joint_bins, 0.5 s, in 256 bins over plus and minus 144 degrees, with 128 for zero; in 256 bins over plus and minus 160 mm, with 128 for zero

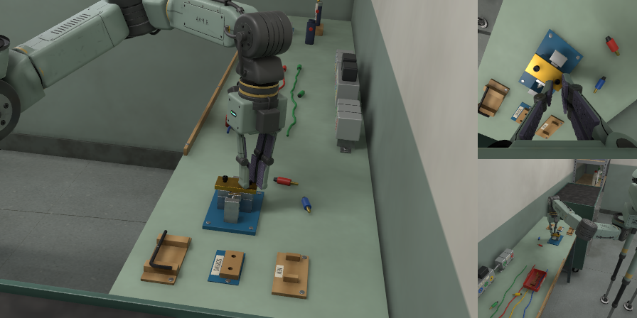R joints -56 109 82 105 -111 -93 8, 694 -2 74, 0 0 -100, 86 51 0, 15. Torso joints 569. Base. Camera 691 -896 543, -2 90 -44, 100 5 6

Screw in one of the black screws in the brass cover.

128 128 128 127 128 128 73 32 127 128 128 128
